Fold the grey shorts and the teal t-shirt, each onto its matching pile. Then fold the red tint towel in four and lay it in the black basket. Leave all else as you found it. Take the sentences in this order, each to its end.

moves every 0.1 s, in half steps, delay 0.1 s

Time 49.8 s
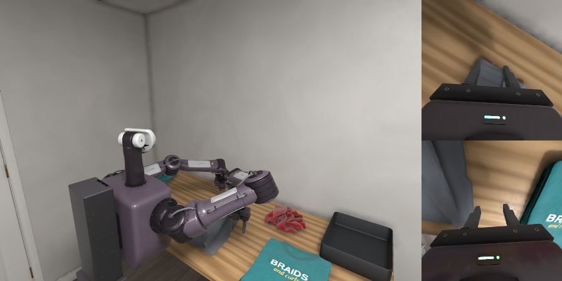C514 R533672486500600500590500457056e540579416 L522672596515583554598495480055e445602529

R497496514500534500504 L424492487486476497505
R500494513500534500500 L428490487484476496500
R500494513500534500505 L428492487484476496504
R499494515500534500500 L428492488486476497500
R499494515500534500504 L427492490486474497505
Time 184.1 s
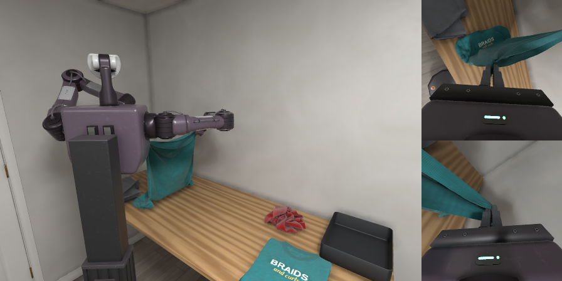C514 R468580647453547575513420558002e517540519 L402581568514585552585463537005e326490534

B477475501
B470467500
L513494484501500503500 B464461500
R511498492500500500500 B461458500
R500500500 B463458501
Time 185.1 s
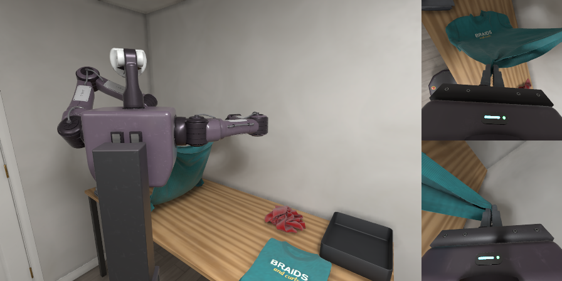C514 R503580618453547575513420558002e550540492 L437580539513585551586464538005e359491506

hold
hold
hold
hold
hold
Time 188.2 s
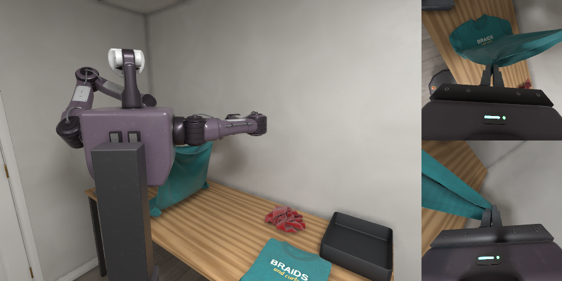C514 R501580618453547575513420558002e551540491 L436581539513585551585464538005e360490506

R499534497e497536505 L497532496e501538503
R499546497e497544505 L498546499e503546504
R496546498e496544507 L498550499e504548506
R497540496e497542505 L497542496e503544504
R497534496e497540505 L496536496e502540501
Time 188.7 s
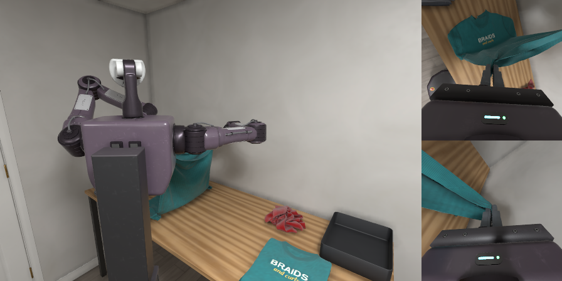C514 R501591618453547574513420559002e550549492 L437591539513585551585464538005e361500506

R497534496e497540505 L497534496e502540501
R497536496e496540507 L497538496e501542503
R497534496e496538507 L497536496e501542503
R498524499e497536505 L497526496e497536496
R499508497 Le497522496
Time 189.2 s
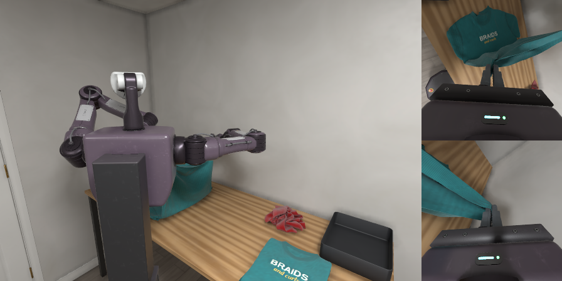C514 R501602618453547575513420559002e551560491 L436602539513585551585464538005e361510506

R497498496
hold
hold
hold
L498500499
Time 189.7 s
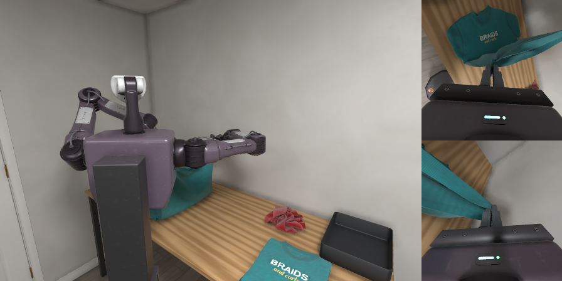C514 R501603618453547575513420558002e551562491 L436603539513585551585464538005e360513506

hold
R495498497 L496500498 B499499500
R494498499 L494498499 B498498500
R493496501 L493498501 B498497500
R492496503 L492498503 B497497500
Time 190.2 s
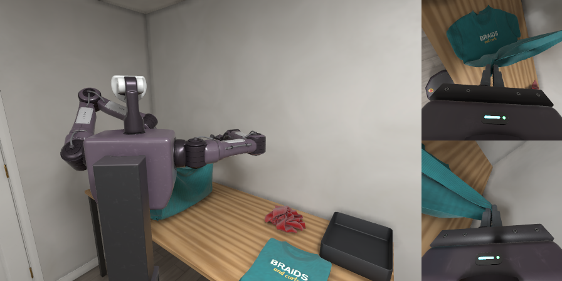C514 R501603618453547574513420559002e551563491 L436603539513585551585464538005e360513505

R491498504 L488500505 B496496500
R487498504 L486498506 B496495500
R484498505 L486498506 B495494499
R484498510 L485500508 B494493499
R484498510 L482500509 B493493500
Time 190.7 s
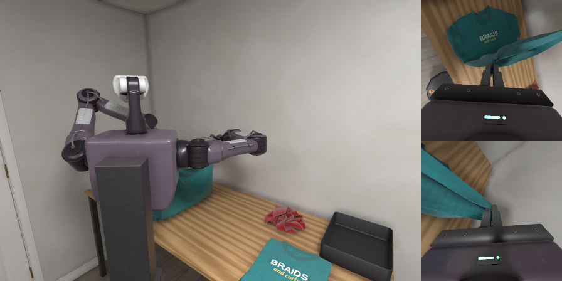C514 R502603618453547575513420559002e552563492 L436603539513585551585464537005e360514503

R482498509 L481498511 B493492500
R479498512 L479498512 B493491500
R478496513 L478498513 B492491500
R479498514 L479498514 B491490500
R478498513 L477498515 B491490500
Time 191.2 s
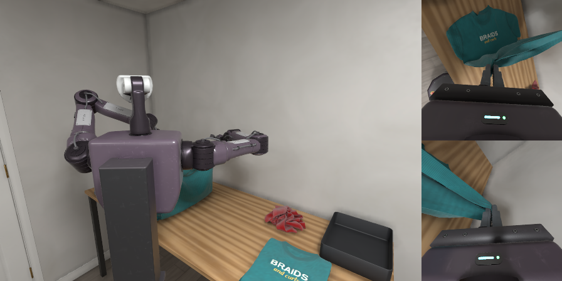C514 R502603618453547575513420559002e554563492 L436603539513585551585464538005e359515499

R475496514 L477498515 B491489500
R476498517 L474498516 B490489500
R474498516 L473498518e480504495 B490488500
R474498516 L474498516 B490488500
R473496518 L473498518 B489488499
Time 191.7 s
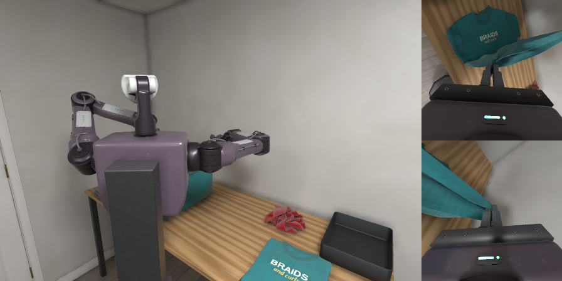C514 R502603618453547575513420559002e556563493 L436603540513585551585464537005e359517492

R473498518 L473500518 B489488499
R471496517 L473498518 B489487500
R471496517 L472498520 B489487500
R473498518 L472498520 B489488500
R473498518 L473498518 B489488500
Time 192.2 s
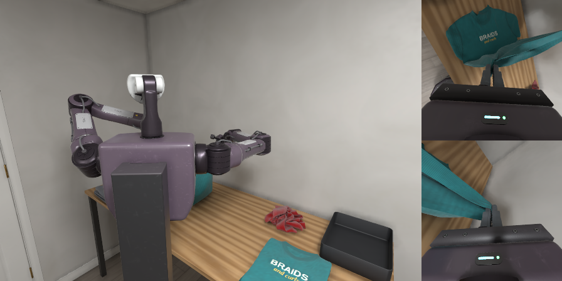C514 R502603618453547575513420559002e557563493 L437603540513585551586464537005e360519485

R471498517 L471498517 B489488500
R473496518 L471498517 B489488500
R474496516 L474498516 B490488500
R475498514 L476498517 B490488500
R477498515 L476500517 B490489499
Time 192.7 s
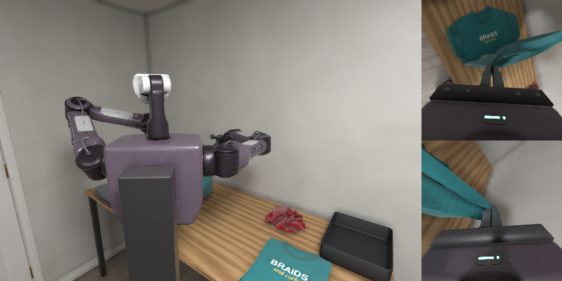C514 R502603618453547575513420559002e557563493 L436603539513585551586464537005e361522477

R477498515 L477500515e491504496 B491489499
R478496513 L478498513 B491490500
R478498513 L479498514 B491491500
R479498512 L479498512 B492491500
R482498509 L481498511 B493491500
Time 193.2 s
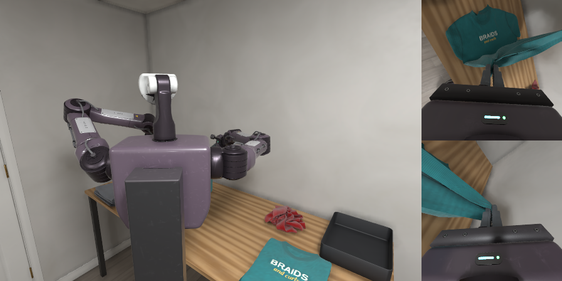C514 R502603618453547575513420559002e556563493 L437603540513585551586464537005e364523470

R484498510 L483498512 B493492500
R487498509 L487498509 B494493500
R487498507 L486498506 B495494500
R487496504 L487500507 B495494500
R487498503 L488500505 B495495500
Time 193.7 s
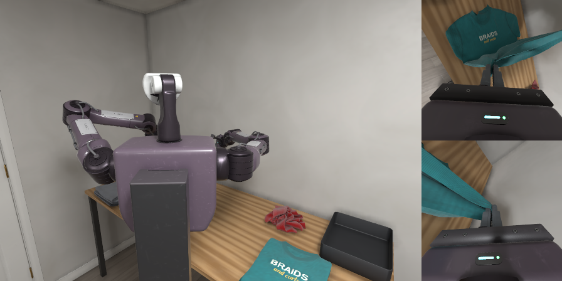C514 R502603618453547575513420558002e555563492 L437603539513585551586464537005e366525466

R490498502 L492498503 B496496500
R493498501 L493496501 B498497500
R496498500 L493498501 B498498500
hold
R497498496 L498500499
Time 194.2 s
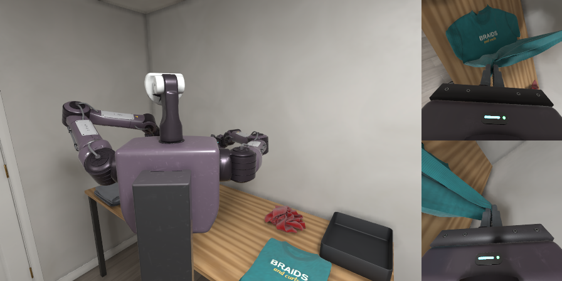C514 R502603618453547575513420559002e554563492 L437603539513585551586464537005e367525464

L499498497
hold
hold
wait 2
R501500494 L500500496
R508508488498500499500 L507508490
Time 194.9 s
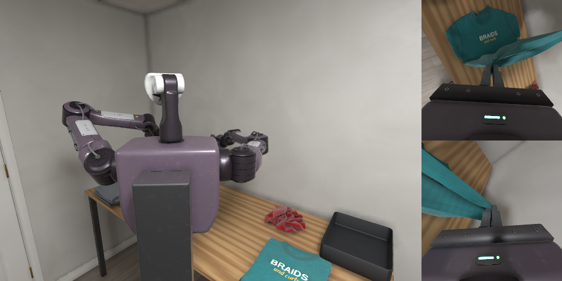C514 R502603618453547575513420558002e554563492 L437603539513585551586464537005e367525464

R516518481e509498496 L516518481
R528532471496500498500 L529530474497500501500
R538540463495500497500 L537540467
R541546462493500496500 L540546464497500501500
R541544462494500495500 L538544463497500501500
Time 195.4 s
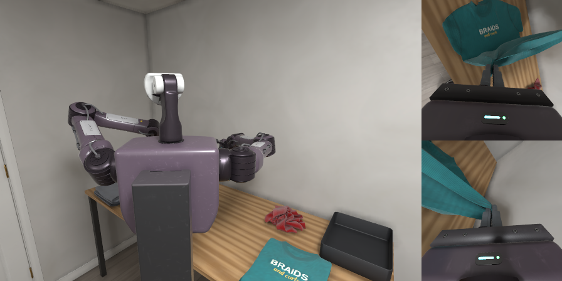C514 R509611612454550573512422561002e561564488 L443611534513586550586465538005e370526468

R538544463496500496500 L536544464496500500500
R537544462495500497500 L536544464496500500500e540508531
R537544462493498496500 L536544464497500501500
R536542464493500496500 L536544464497500501500
R535544466493500496500 L535544466497500501500
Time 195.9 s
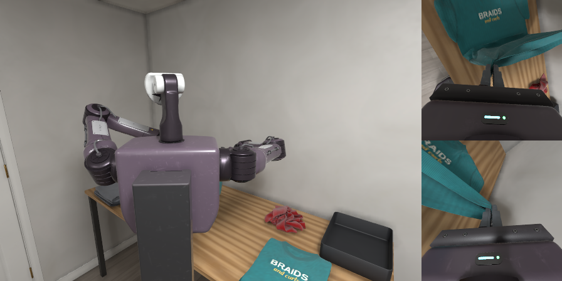C514 R520624603456556570509425565002e570566482 L454624525512587547586467539005e380529476

R533544465494500495500 L532542467497502501500
R534542468494500495500 L531542469496502500500
R532540467493500496500 L531542469495500502500
R530540468491500496500 L531540469495498502500
R531542469492500494500 L531540469495500502500e548520520
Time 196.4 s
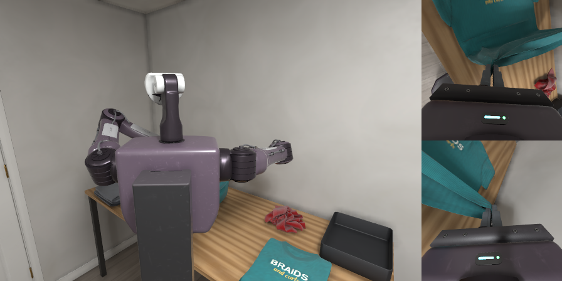C514 R530636594459562567506429570002e576569477 L464636516511589543587470540005e392534484

R530540468492500494500 L530540468495500502500
R531540469491500496500 L530540468496500500500
R529540470491498496500 L529540470496500500500
R529540470492500494500 L528542471495500502500
R528536471492500494500 L528540471495500502500
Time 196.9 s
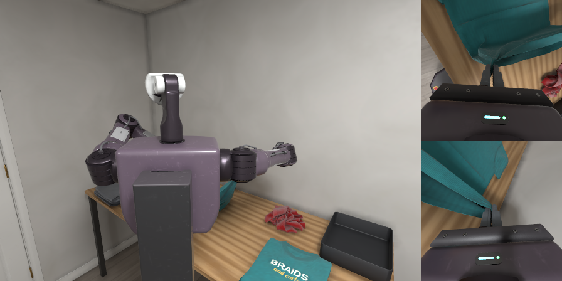C514 R539647587461568562503434575002e579570474 L473647509510591539587472541005e404541489

R528536471491500496500 L530538472495500502500
R528536471489500495500 L528536471495500502500
R527538473490500493500 L525536472496500500500
R524534474492500494500 L524536474496500500500e537526503
R524534474493500496500 L524536474493500501500
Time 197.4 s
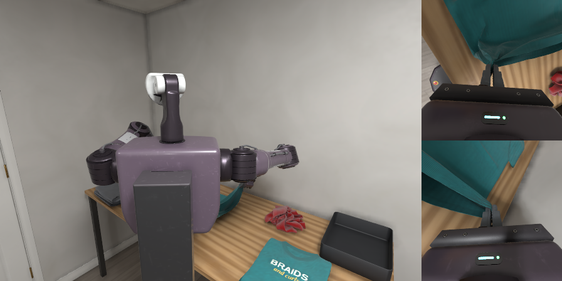C514 R548660580466576555499441581002e580572473 L482659501509594534587476543005e416550492

R524532474493500496500 L524534474493500501500
R523532476492500494500 L523532476495500502500
R522530478492500494500 L522530478495500502500
R521530477491500496500 L522530478495500502500
R521530477491500496500e489508508 L522532478495500502500e521540497
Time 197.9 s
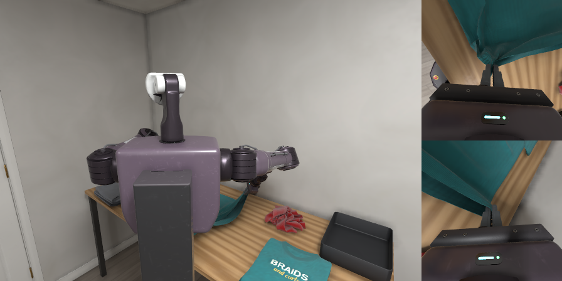C514 R555669574469581549497447585002e580574472 L489669495507596528587480544005e425558492

R521530477494500495500e492512507 L521530477493500501500e513552497
R520528479494500495500 L520530479493500501500e506556496
R521530477492500494500 L520530479496500500500e511556492
R521528477491500496500 L520530479496500500500e516546490
R521528477493500496500 L520530479495500502500e519540489
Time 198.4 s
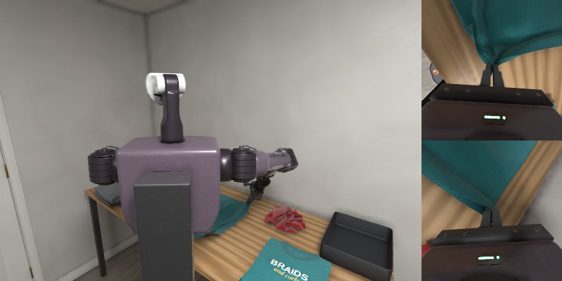C514 R561678568473586543495454589002e579576473 L496678490506597522588484545005e429571490

R521528477494500495500 L521530479495500502500e516550486
R520528479492500494500e483506516 L521528479495500502500e513552484
R516522481493500496500e483506516 L516522481496500500500e512540486
R511514487495500497500 L509516487497500501500e508528488
L504508493
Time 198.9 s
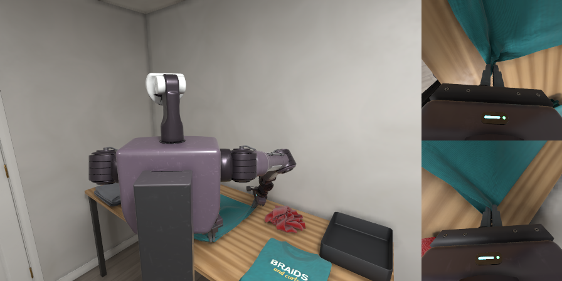C514 R567685564476589538493459591002e577577475 L501685485504598518588488546005e433583487

R500500496
L499498497
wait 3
R499498497 L496500496
R500500496 L492504489
R502502496 L490508484
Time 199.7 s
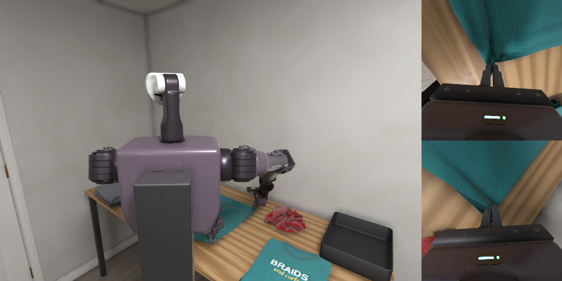C514 R568687563477590537493461592002e577578475 L502687485504598517588488546005e434585486

R503502499 L489508481
R503502499 L487508480
R501500498501500498512 L488508483498500499522
R499498497 L490504488
R499494497500500500517 L491498491500500500530
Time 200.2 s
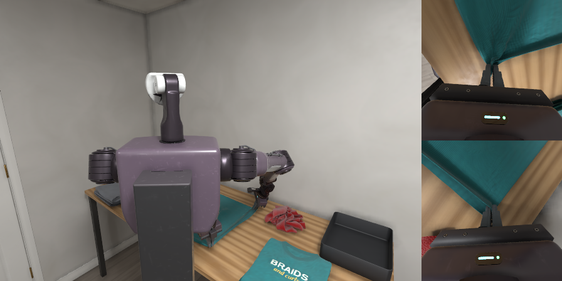C514 R569688564477590537493461592002e576579475 L499689480504598517588488546005e432587486

R503490495 L495494493
R504486491500500500507 L498488495502500501514
R509478487 L501476494
R511472483 L502466492
R512466481 L502458492
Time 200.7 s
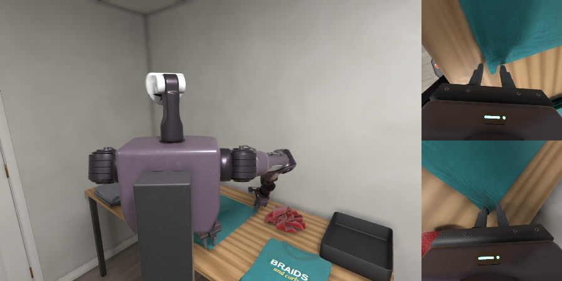C514 R570686563477590537493460592020e578577474 L498688479504598517588488546037e432586486

R510460485500500500510 L501454494500500500504
R504454488 L500452500
R497448492500500500509 L501450503
R495436493 L501444507e502460510
R493432492500500500505 L500442509500500500503e505440512
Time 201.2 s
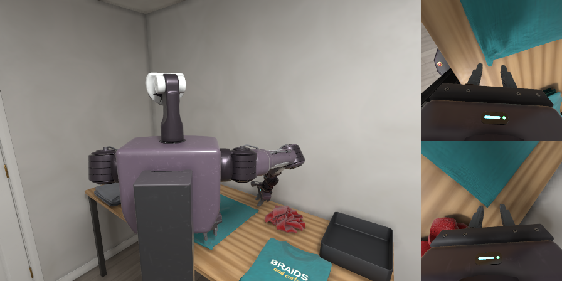C514 R572674559477590537493460591039e584570468 L499674478504598517588488546041e431581488

R495442493 L501450507e508450506
R496458494 L501464503e505466503
R497478496 L499482502e501478503
R496492498
hold
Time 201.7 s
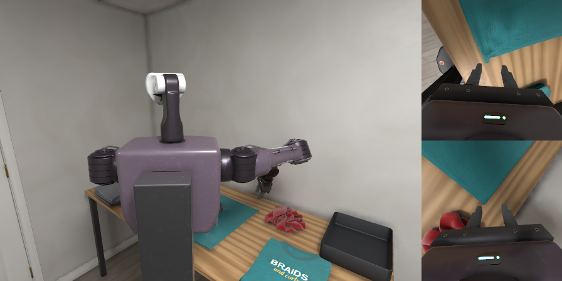C514 R572662558477590537493460591044e588564464 L500663480504598517588488546044e432569490

hold
hold
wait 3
L496500498
hold
hold
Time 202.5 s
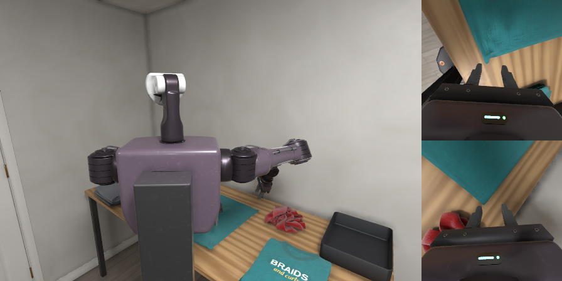C514 R572662558477590537493460592044e588564464 L500663481504598517588488546044e432569490

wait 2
R497498496500502500500
R496498498498506504500
R495498497496512504500
R492498498493516505500
R490498497492520507500
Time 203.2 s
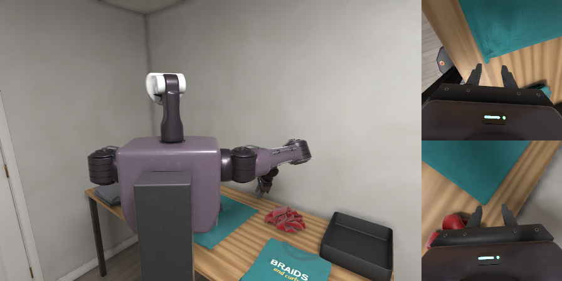C514 R571662558477590536500463593044e588564464 L500663481504598517588488546044e432569490

R488500496492526507500
R486500497489530508500e488496519
R486500497487534509500
R487498500487538512500
R484500496485544513500
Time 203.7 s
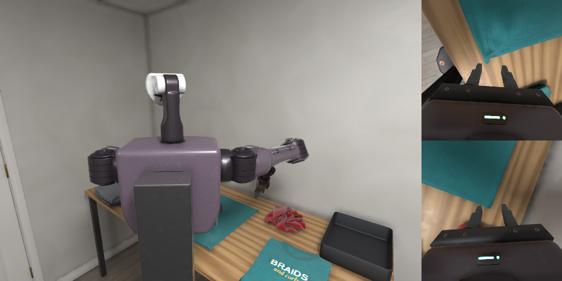C514 R568662558479592533529474592044e586563467 L500663481504598517588488546044e432569490

R482500496485546513500
R480500495485550513500e487502518
R481500493483554512500e485500521
R479500496483556512500e481500524
R479502494483558512500
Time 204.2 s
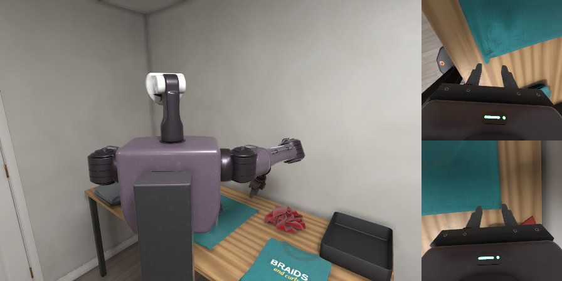C514 R564663557482595527571493570044e584564470 L500663481504598517588488546044e432569490

R477500493483560512500
R478500491481562511500
R478498491481564511500e479502525
R475498492482564509500e476500521
R475498492485566508500e480504521
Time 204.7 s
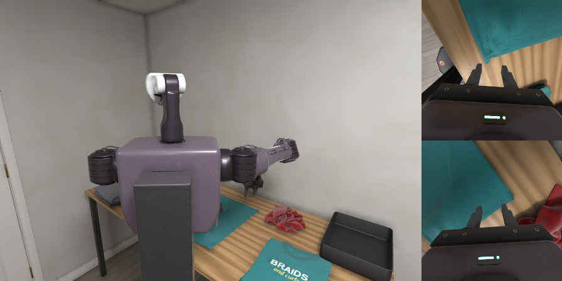C514 R558664556487597520598510517044e580565474 L500663481504598517588488546044e432569490

R476500490486566506500e481508520
R477498488484564505500e478508522
R477498488487564504500e479502519
R479498489487562503500
R479496489487560503500
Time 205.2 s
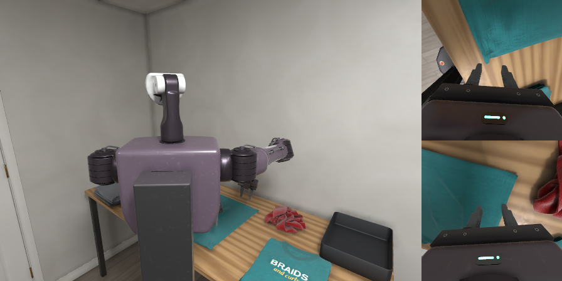C514 R552664554491599513588513455044e576566478 L500663481504598517588488546044e432569490

R479496489488560501500
R479498487489556499500e478506518
R481498488491552500500e479502519
R481496488493550501500e483502516
R483496489494546499500e483502512
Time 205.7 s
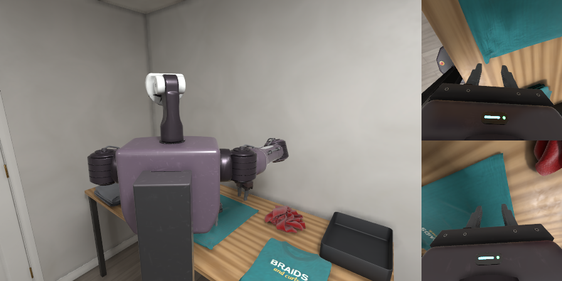C514 R547664551496600506552507415044e572567481 L500663481504598517588488546044e432569490

R484496487495542497500
R485496490495538497500
R487496491495534497500
R488498492496528498500
R490498493496522498500
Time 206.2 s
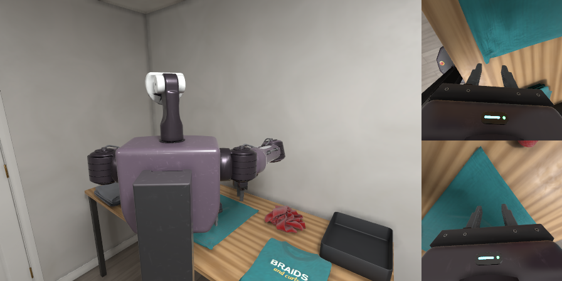C514 R543663549499600502517502402044e569568483 L500663481504598517588488546044e432569490

R492496494498518499500
R494496495498514499500
R498498495498508499500
R497498496500504500500
hold
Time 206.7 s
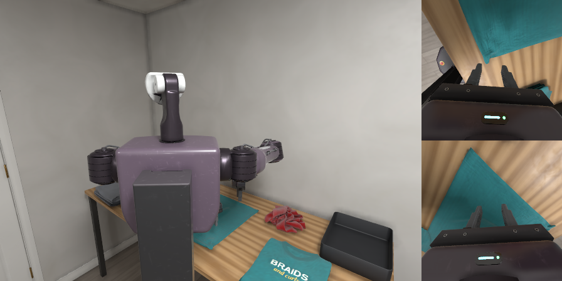C514 R542663548500600500504500400044e568569484 L500663481504598517588488546044e432569490

hold
L496498500
L480498508498496499500
L462500519498490499500
L441502533498482499500e449478513
Re492496507 L425502543496478498503e436468513
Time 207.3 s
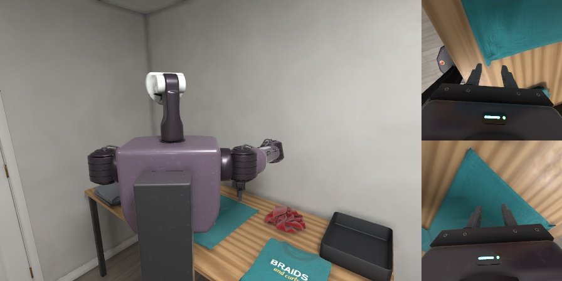C514 R542663548500600500504500400044e568569484 L497663482504599516587488548044e427569491

L419502546496476498500e421480510
L417502546496476498500
L417504546496476500500
L419502545496476500500
L421502546496476498500
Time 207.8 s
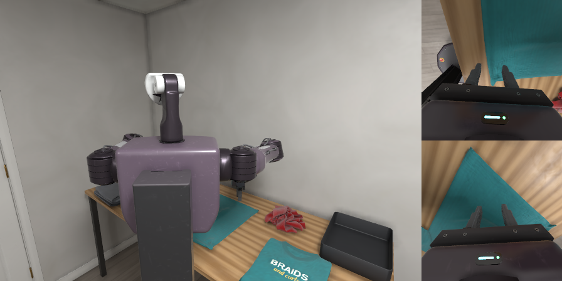C514 R542663549500600500504500400044e568568484 L474664496502599514573489568047e406564492

L419502546496476498500
L419504546496476500500
L419504546496476498503e442492482
L419502546496478498500
L420500547498478499504
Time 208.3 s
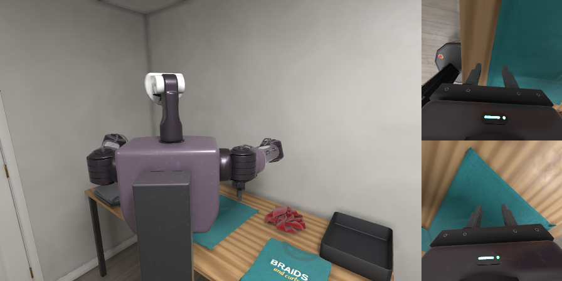C514 R542663549500600500504500400044e568568484 L451666509500600510555492583047e387563488

L419502546497476501500
L419504546496476500505
L419504546496476498500
L419502546496476498500
L419502546496476498500e481500488
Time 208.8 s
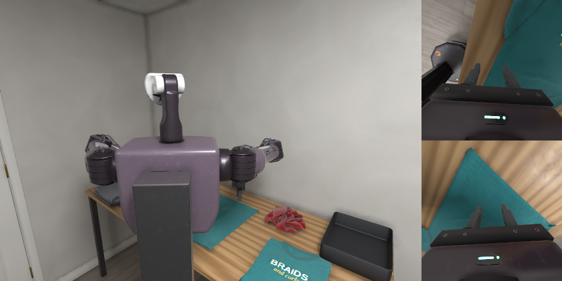C514 R542663549500600500504500400044e568568484 L429667522500600506534494594052e374562482

L421502546497476501500e491498496
L421500546497476501500e496504498
L421500546496476498503e498506499
L420502547496476498500
L424504545498478499500
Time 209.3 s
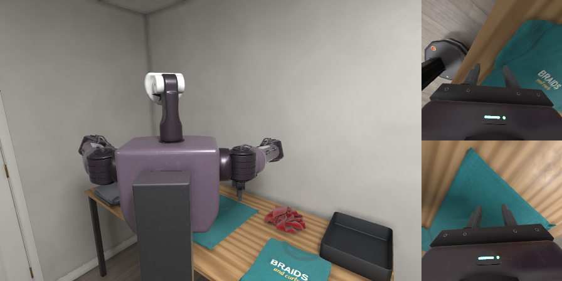C514 R542663549500600500504500400044e568568484 L406667536500600502511498599052e370562479

L439500537498482499500
L457500523497486501500
L478500509
L493498501502498501500
hold
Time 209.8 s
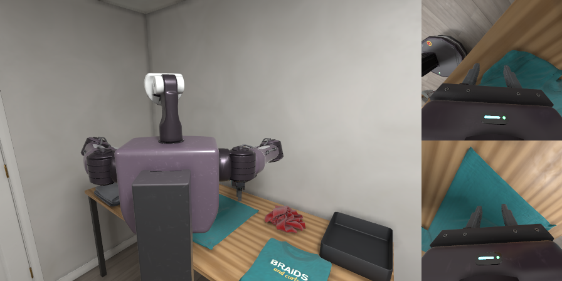C514 R542663549500600500504500400044e568568484 L391668544500600499497501600055e372565480

hold
hold
hold
L502500496
L504498497
hold
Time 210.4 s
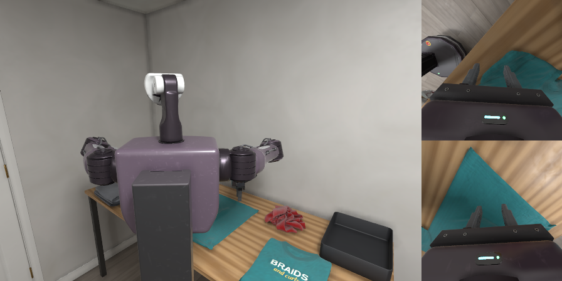C514 R542663549500600500504500400044e568568484 L392668544500600500496500600055e372565480

hold
hold
B501502498
B504507492
L499500497 B509514484
B515522476
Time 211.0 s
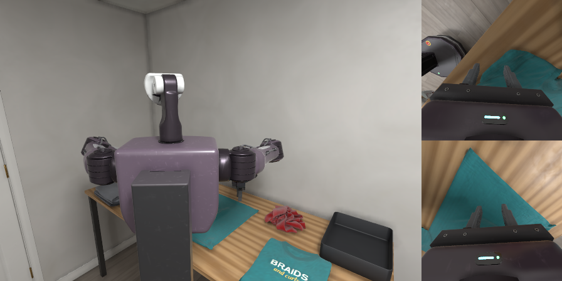C514 R542663548500600500503500400044e568568483 L392668546500600500497500600055e371565482

B520529468
B524536461
B528541455
B531545450
B534549445
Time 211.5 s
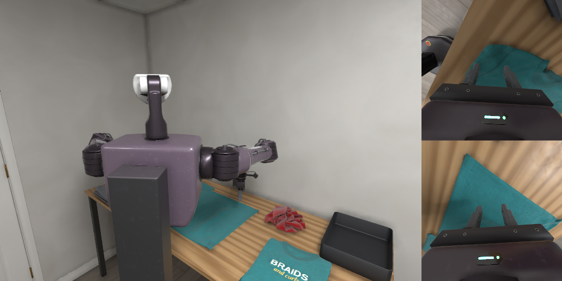C514 R543663549500600500490500401044e560569482 L394668566500600500510500599055e366565506

B536552441
B538554439
B539555438
B539555438
B539554438
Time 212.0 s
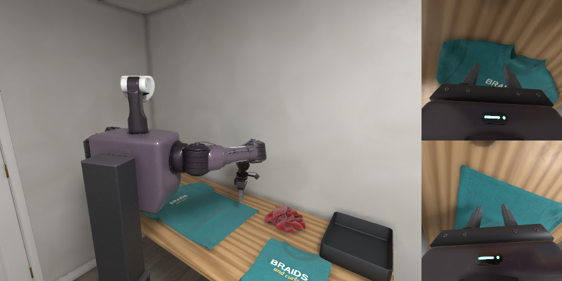C514 R546663550500600500467500406044e547568480 L405668600500600500533500594055e363565548

B538552440
B535550444
B532546448
B529541453
B525536459
